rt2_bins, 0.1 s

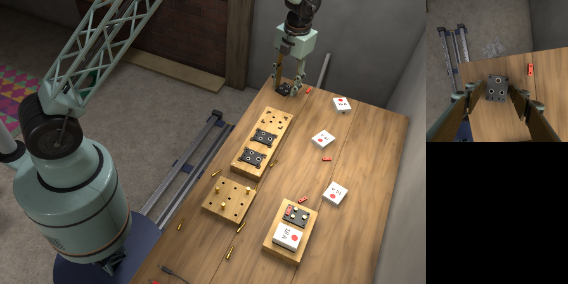R 730 -430 25, 0 0 -100, -27 -96 0, 68. Base. Camera -320 -694 886, 58 32 -75, 49 -87 0

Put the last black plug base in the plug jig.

0 128 128 128 128 128 128 198 128 128 128
